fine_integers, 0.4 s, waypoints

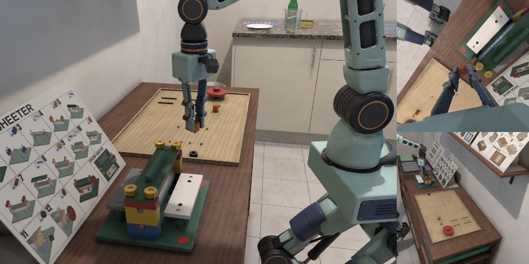R 440 -60 188, 0 -1 -100, 76 64 0, 22. Base. Camera 503 747 548, -8 -90 -44, -100 9 -1
44037,-6024,18803,13234,28458,-104,2208,0,0,0

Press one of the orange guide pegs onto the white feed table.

46165,2266,16333,12599,28773,9,995,-5,-17,0
